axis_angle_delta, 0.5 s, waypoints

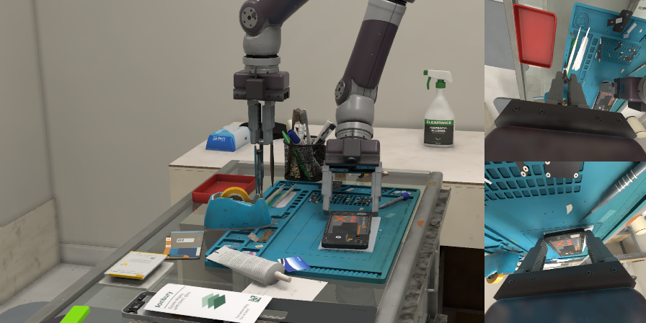R 402 74 25, -8 59 -80, -99 -14 0, 74. L 584 14 131, 2 3 -100, -100 -1 -2, 14. Base. Camera 121 1414 486, 33 -91 -26, -94 -33 -3

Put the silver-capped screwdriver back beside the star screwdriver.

right position: 0.0 0.0 0.0; rotation: 0.97 -0.09 -0.22 0.2; gripper: 6.8
left position: 0.0 0.0 -0.4; gripper: 0.0
base: 0.0 0.0 0.0
